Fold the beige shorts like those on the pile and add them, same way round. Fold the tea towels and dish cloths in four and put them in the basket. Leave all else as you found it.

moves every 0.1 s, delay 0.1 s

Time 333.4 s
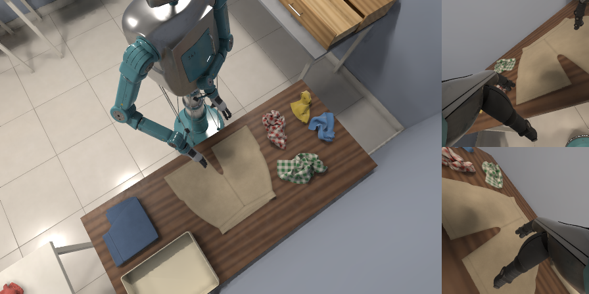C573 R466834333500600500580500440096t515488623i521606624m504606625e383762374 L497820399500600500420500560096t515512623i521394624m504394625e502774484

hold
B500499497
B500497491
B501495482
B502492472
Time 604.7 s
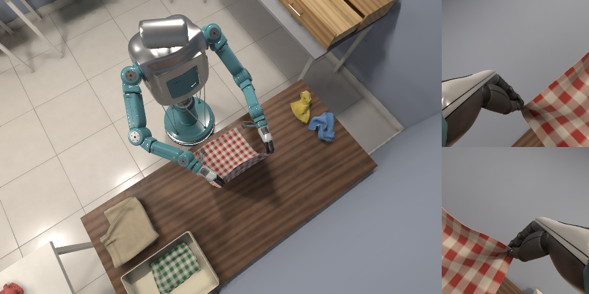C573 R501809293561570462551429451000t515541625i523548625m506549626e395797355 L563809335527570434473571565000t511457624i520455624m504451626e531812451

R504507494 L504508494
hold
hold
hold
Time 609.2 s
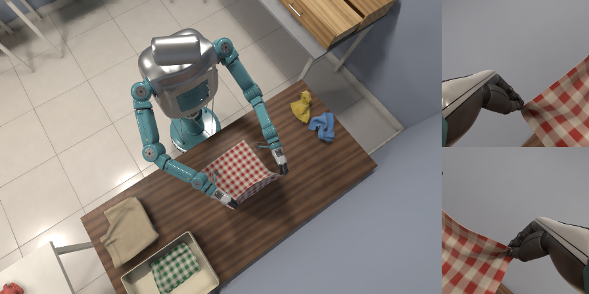C573 R518813267560570461551429451000t515541625i523548625m506549626e413797333 L580813309526571435474570566000t511457624i520455624m504451626e545810425

R485505519 L483505523
R483507523500498500500 L480507526500498500500
R482509524 L480509528500498500500
R482510524500499500500 L480509527500498500500
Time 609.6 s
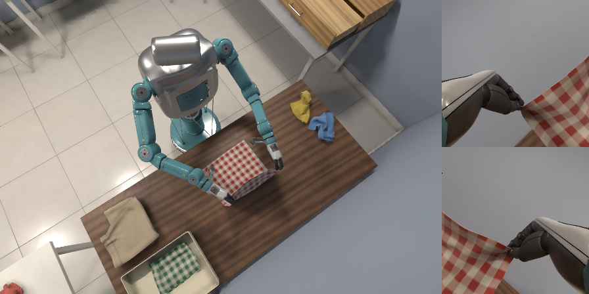C573 R512815275561570462552429452000t515542625i523548625m506549626e405802334 L573815317527571435473570565000t511457624i520455624m504451626e542819433

R482511524500499500500 L480510527
R482511524500498500500 L480512527500499500500
R483513523 L481514526
R483515523 L481515525
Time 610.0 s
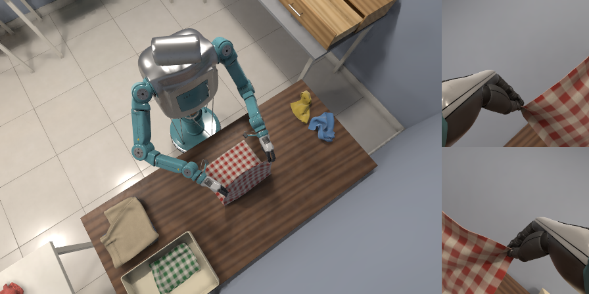C573 R505819285561570463552429453000t515542625i523548625m506549626e394809339 L565819329529571435471571565000t511457624i520455624m504451626e537828443

R484517523501500501500 L481516525
R484518522e481511513 L482518525501500501500
R484519522 L482519525
R484520522 L482520524
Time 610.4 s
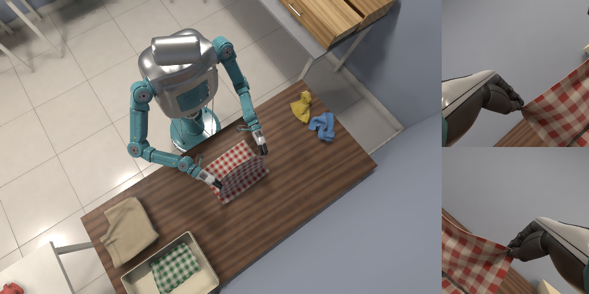C573 R497826295561571464553430452000t515542625i523548625m506549626e386815345 L557826340529571436471570565000t511457624i520455624m504451626e530835454

R484520522500500501500 L482521524
R484521522 L483521523501499500500
R484522522501500501500 L484521523
R485522521 L483522522501500501500e483504526
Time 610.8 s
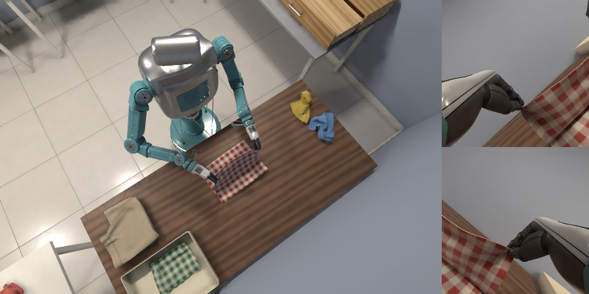C573 R490835304560571464554430452000t515542625i523548625m506549626e378821353 L549835350529572436471570566000t511457624i520455624m504451626e522839466

R485523521501500501500 L483523521502500501500
R485525520501500502500 L484524521
R485525519 L485525520501500501500
R486526519501500501500 L486526520502500501500
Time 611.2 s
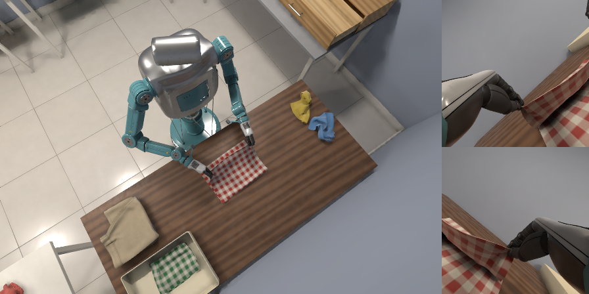C573 R484844313559573465555432451000t515542625i523548625m506549626e372826363 L542844359528573438470568567000t511457624i520455624m504451626e513840476

R488528518502500502500 L487528519503500501500
R490528516502500502500 L488527517503500501500
R492523513502500502500 L491523513502500501500
R494517509502500502500 L494517509502500501500
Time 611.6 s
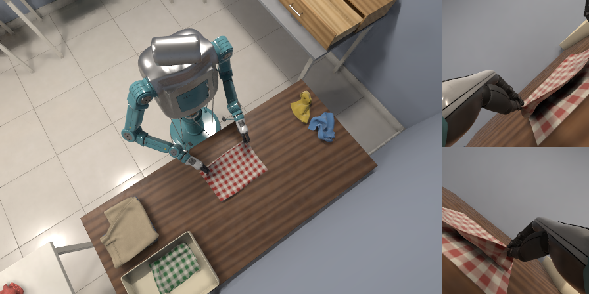C573 R478856320558574467556434450000t515542625i523548625m506549626e369830374 L537856367527576440469566569000t511457624i520455624m504451626e505840484

R497509504 L497509504
R499504501 L499504501
hold
hold
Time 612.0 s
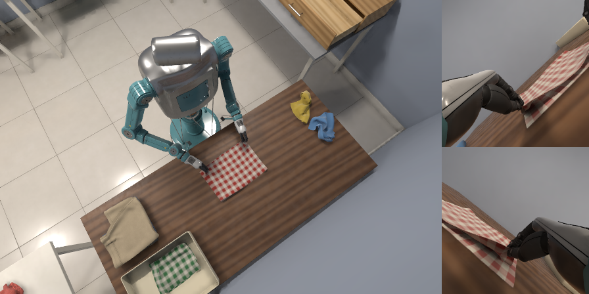C573 R477860323557576468557436449000t515542625i523548625m506549626e369831377 L535860370526577441469564570000t511457624i520455624m504451626e502840486

R499501499 L499501499
R498503498501500501500 L498503499501500501500
R497505497501500502500 L497505498
R497505497501500502500 L497506497502499501500
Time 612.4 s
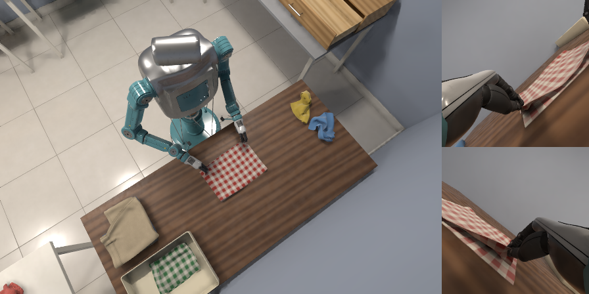C573 R476861323556576468557436448000t515542625i523548625m506549626e368831377 L535861370526577442469564570000t511457624i520455624m504451626e502840486

R497505497 L498505497
R498504498501500501500 L498503499501500501500
R499502499 L499502500
hold
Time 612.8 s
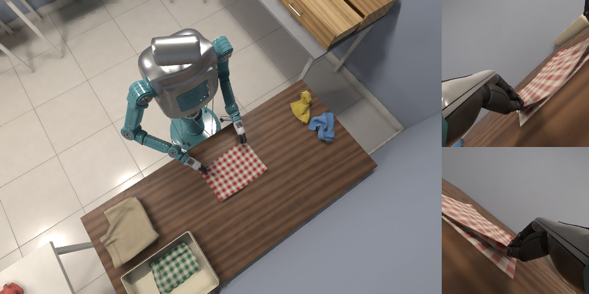C573 R475863321555578469559438448000t515542625i523548625m506549626e368830375 L533863369525579443468562571000t511457624i520455624m504451626e500840485

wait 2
Rt503526488
R500499501t502517492i497491496m498496496 L500499500t506484493i500505498m501502497
R499498501t501494499i499510501m498514500 L499498500501500499500t505506499i501486502m500488500
Rt501479500i501524501m498525500 Lt504524500i502471502m500473501
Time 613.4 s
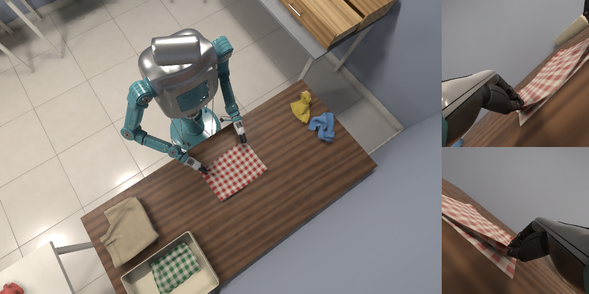C573 R475863321555578469559438447000t514542624i522548625m506549626e368830375 L533863369525579444467562572000t511457624i521455624m504450626e501840485

Rt502474500i500526500m500524500 Lt504528501i502469501m500475499
Rt501477500i499522499m500516499 Lt503525501i499476499m501482499
Rt500489500i499511499m500508499 Lt501511500i498490499m501494499
Rt500497500 Lt500503500
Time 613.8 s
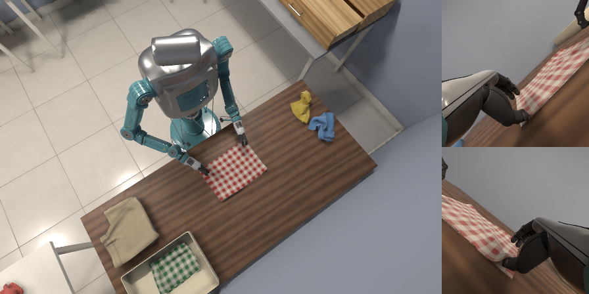C573 R475863322554578469559438447043t515517624i521575625m504574625e367829375 L533863369526579444468561572045t515483624i522423625m504423625e501840485

Ri500501500
Li500501501
R500500501 L500500501
R497499504501499500500 L498499504t500499500
R493497509e490494499 L496497509501500501500
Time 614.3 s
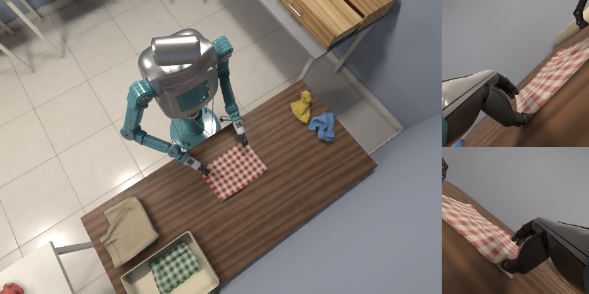C573 R475863322555578470559439447047t515516624i521578625m504577625e367829375 L533863369526579444468561572047t515484624i521423626m505423625e501840485

R489494512501500501500 L494494513
R487492514502500502500 L493492515501500501500
R488490511502500502500 L495491514503500502500
R490489508503500503500 L497489511504500502500
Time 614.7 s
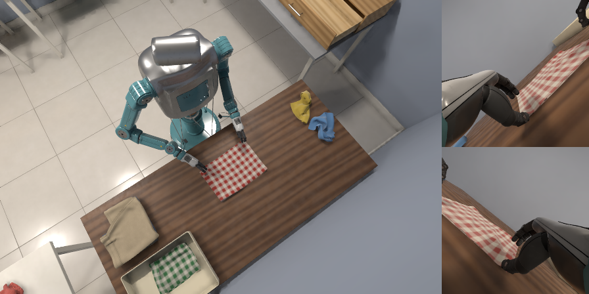C573 R470860327553580472560441446047t515516624i521578625m504577625e362826375 L531860375524580446467560573046t515484624i521423626m505423625e500839490

R492486505503500503500 L499486509504500502500
R492483503504500504500 L501483509505500502500
R492481502504500505500 L502480508506500502500
R493479500504500505500 L503479507506500503500
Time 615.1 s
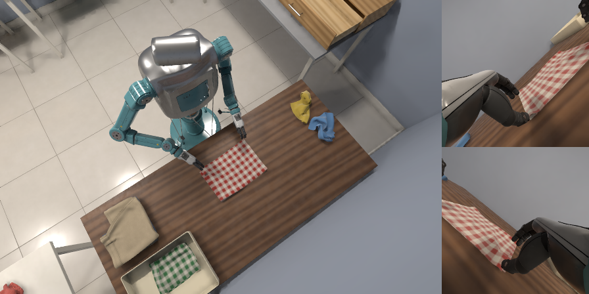C573 R466855329550583475562446444047t515516624i521578625m504577625e356820370 L530855378522584450465554576046t515484624i521423626m505423625e504838493

R495481499504500504500 L503481505505500502500
R496485499503500503500 L503485503503500501500
R498491500 L502492501502500501500
Le507499499
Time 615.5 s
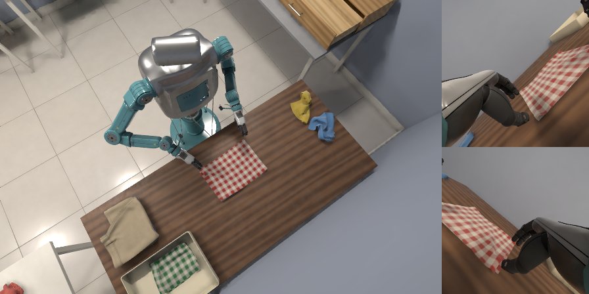C573 R464847329544587479566453441047t515516624i521578625m504577625e354812362 L531847381519588456464548580046t515484624i521423626m505423625e510837491

L500499500
hold
L500500500
B500505492
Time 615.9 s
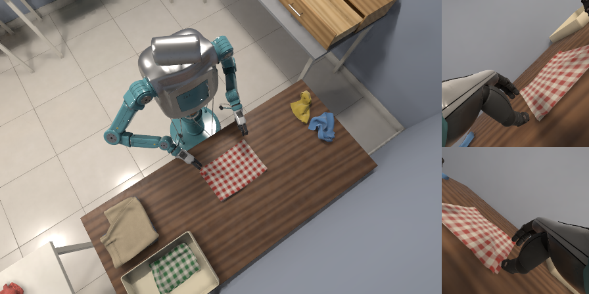C573 R464847329544587480566453441047t515516624i521578625m504577625e354811362 L531847381519588457464547580046t515484624i521423626m505423625e512837491

B502514478
R501500500 B505524462
B507532448
B509538438
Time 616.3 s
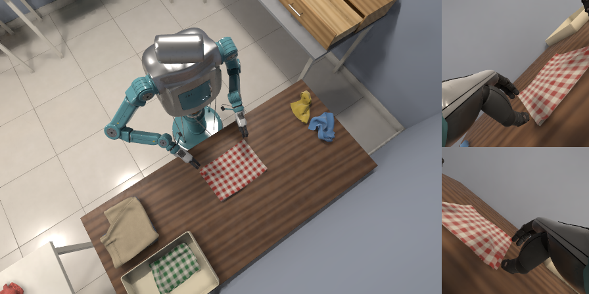C573 R461847330543587476561453436047t515516624i521578625m504577625e354811369 L532847377516588456470547583046t515484624i521423626m505423625e520837489

B510541433
B510541433
B509538437
B508533445
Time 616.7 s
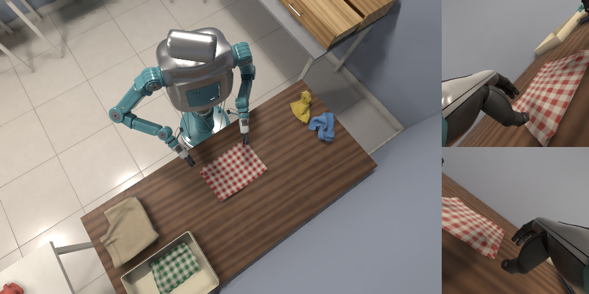C573 R454847334537587468547453425047t515516624i521578625m504577625e357811394 L534847366506588453487547587046t515484624i521423626m505423625e543837478

B506526457
B504517472
B501507488
B499506490
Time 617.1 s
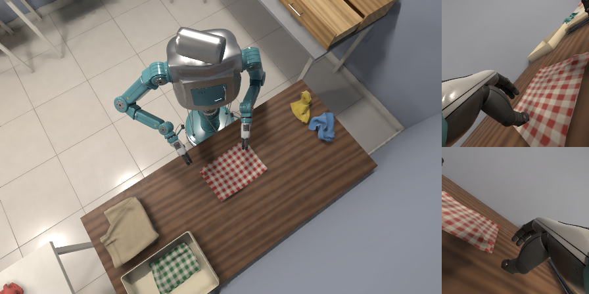C573 R451847337533587464538453420047t515516624i521578625m504577625e362811409 L534847359501588453497547588046t515484624i521423626m505423625e558837468

B497514478
B495525461
B494535447
B494541437
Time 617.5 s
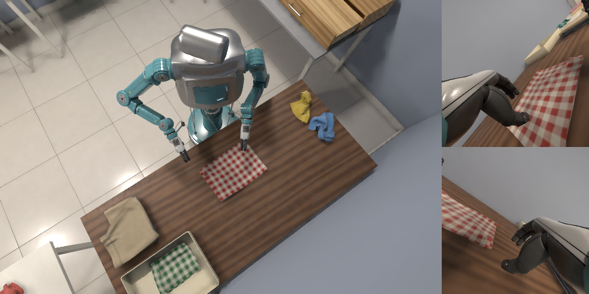C573 R448847342530587461531453417047t515516624i521578625m504577625e364811419 L532847357497588453505547588046t515484624i521423626m505423625e564837465

B494544432
B494544433
B494540438
B495533448
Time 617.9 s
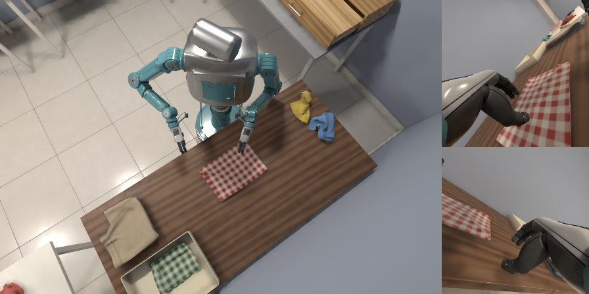C573 R444847356522587456514453413047t515516624i521578625m504577625e377811447 L530847354488588454522547585046t515484624i521423626m505423625e582837453

B496525461
B498515477
hold
hold
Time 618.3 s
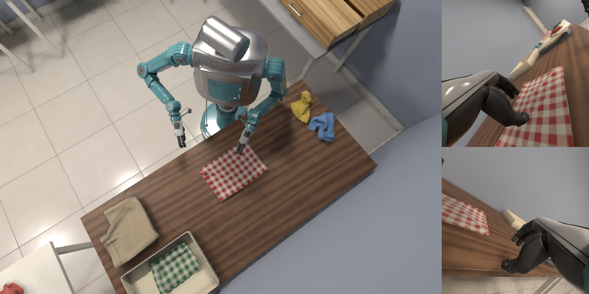C573 R443846363517587454505453412047t515516624i521578625m504577625e388811463 L528847352483588456531547583046t515484624i521423626m505423625e592837443

hold
hold
hold
hold
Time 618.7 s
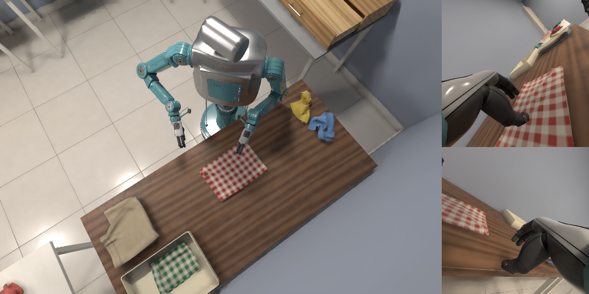C573 R443847362517587454505453412047t515516624i521578625m504577625e388811463 L528847352483588456531547583046t515484624i521423626m505423625e592837443

hold
Re498497498
Re493490493
Re489484489
Re488483487
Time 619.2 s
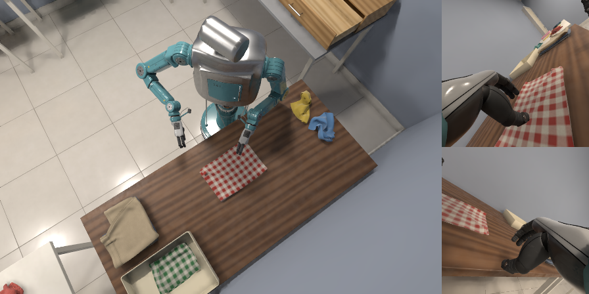C573 R443847362517587454505453412047t515516624i521578625m504577625e387809462 L528847352483588456531547583046t515484624i521423626m505423625e592837443

Re489483486
Re490483486
Re491483487
Re493484487
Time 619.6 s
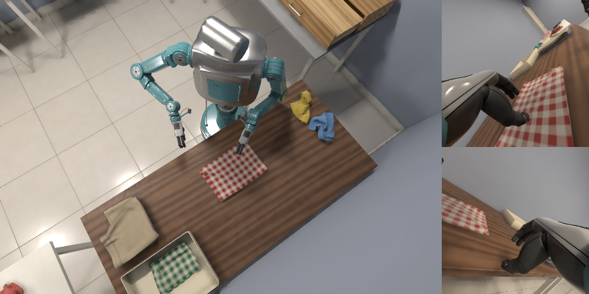C573 R443847362517587454505453412047t515516624i521578625m504577625e382802456 L528847352483588456531547583046t515484624i521423626m505423625e592837443

Re494485488
Re495486488
Re495486488
R503500499501501500500e498490486 L501500498
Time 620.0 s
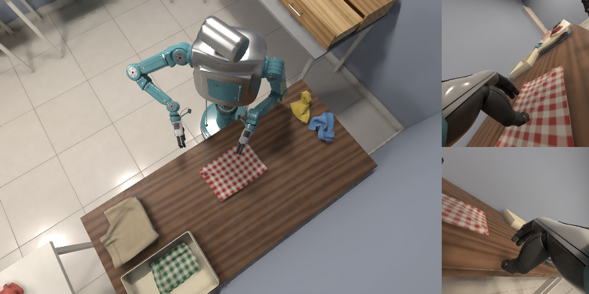C573 R443847362517587454505453412047t515516624i521578625m504577625e379796451 L528847352483588456531547583046t515484624i521423626m505423625e592837443

R513499495502505500500e505504479 L502499491502503499500
R525498491504508500500 L504500482503505498500
R534498488507512500500 L506500474505507496500
R539497487508514500500 L507500471506509496500
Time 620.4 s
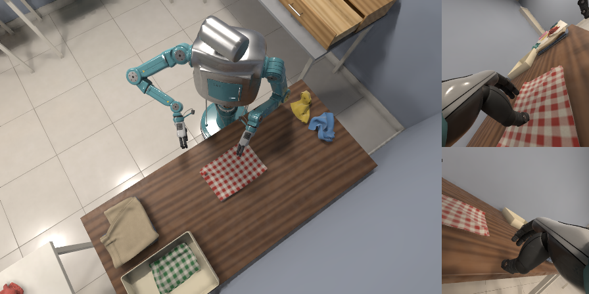C573 R448846361514588456499455411047t515516624i521578625m504577625e381797443 L528847348483589458535545582046t515484624i521423626m505423625e594837437

R541498488508515500500 L507499470506510496500
R539498488508516500500e547528453 L506499471506509496500
R537498488508516500500e551522456 L505498472506509496500
R536499488508515500500e553518461 L505499472506509496500
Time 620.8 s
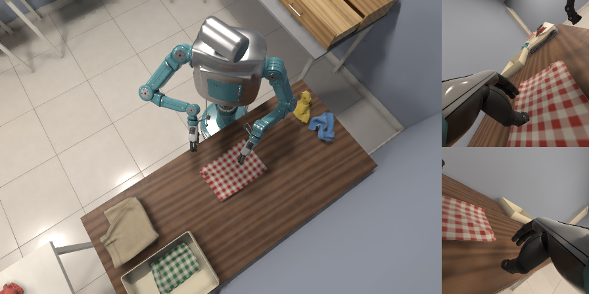C573 R464846356506593464479466408047t515516624i521578625m504577625e398811424 L531847336484594469548535581046t515484624i521423626m505423625e601831418

R535499489508515500500e554514467 L504499473506509496500
R533499490508516500500e555510471 L503499474506509496500
R531499490508516500500e554505476 L503499475506509496500
R530499491508515500500 L503500475506509496500
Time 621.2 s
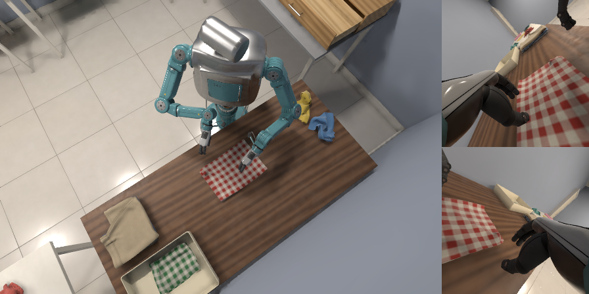C573 R479845351500597475459477412047t515516624i521578625m504577625e421817409 L533846325487597479560524576046t515484624i521423626m505423625e603824403

R530498491507515500500 L502499476506509496500
R531499492507513500500e545488480 L501499478505509496500
R528500494506510499500e525456463 L500499481504508497500
R517500495505511500500e514446461 L500500484504506497500
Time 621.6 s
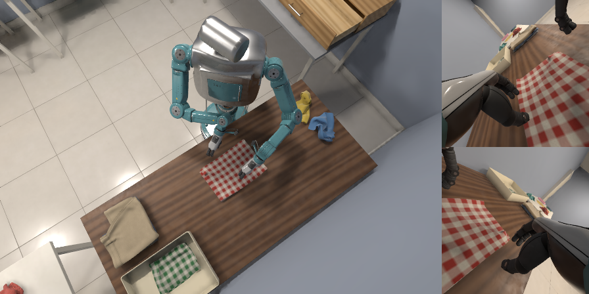C573 R492845348495599487441487421047t515516624i521578625m504577625e442815401 L534846315491599489571514569046t515484624i521423626m505423625e600817391

R509502495505512500500e517463477 L500502485504506497500
R514515495505511498500e524486492 L500514484503507497500
R519528495504510496500e527496499 L499525483503508496500
R516532496503508496500e524503503 L499530485503507496500
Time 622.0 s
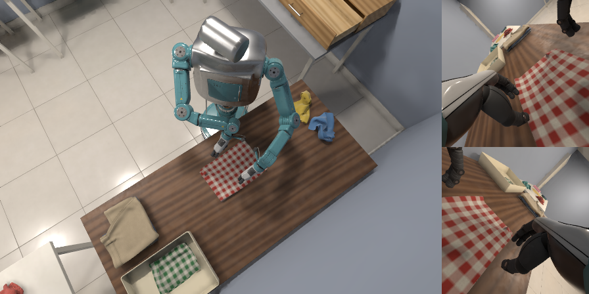C573 R499848347495600495429493430047t515516624i521578625m504577625e450800390 L534849309494600496578507562046t515484624i521423626m505423625e595814383

R511527497502505497500e518506505 L498525489502505497500
R505516500501503498500 L499514495
R502506501 L500505498
R500500500500500500500
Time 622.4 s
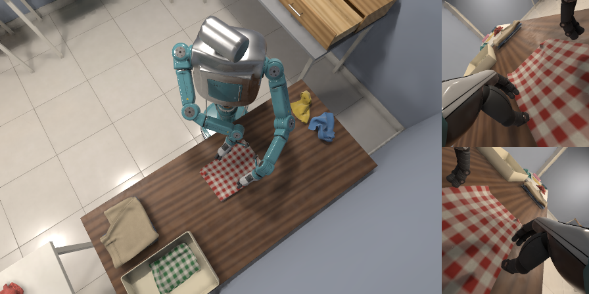C573 R504859346498600499422498437047t515516624i521578625m504577625e458801392 L534859304498600500583502556046t515484624i521423626m505423625e588813379

L500500500
hold
R500501500
R501504499 L500503500
R501507499 L500507500
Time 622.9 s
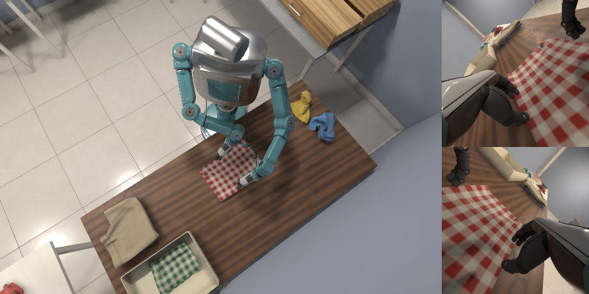C573 R504859346498600499422498437047t515516624i521578625m504577625e458802392 L534859304498600499583502556046t515484624i521423626m505423625e588813379

R501510499 L500511500
R501512499 L500512500
R501513499 L500513500
R501513498 L500513500
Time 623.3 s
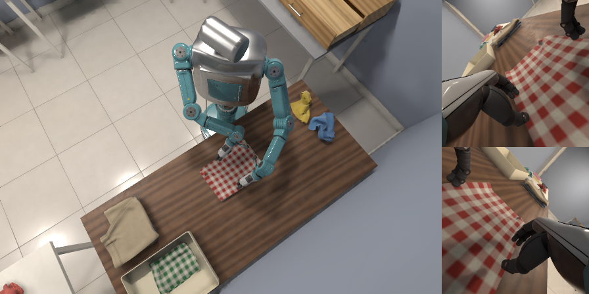C573 R504863345498600499422498437047t515516624i521578625m504577625e460803393 L534863304498600499583502556046t515484624i521423626m505423625e587814380

R501510498500499499500 L500511500
R500507499 L500508500
R500504500
R500502500
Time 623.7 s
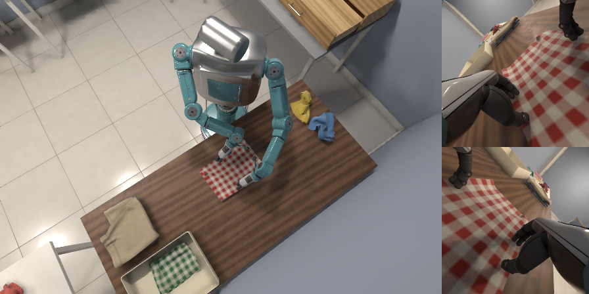C573 R505867344499600499423499436047t515516624i521578625m504577625e461805394 L534867304498600499583502556046t515484624i521423626m505423625e586815380

hold
hold
R500501500 L500501500
R500502500
R500503500 L500502500500501500500
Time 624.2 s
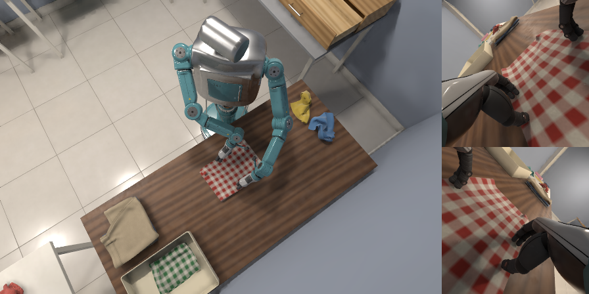C573 R505868344499600499423499436047t515516624i521578625m504577625e461805394 L534868304498600499583502556046t515484624i521423626m505423625e586815380

R500503500 L500503500
R500504500
L500503500
Lt499500500
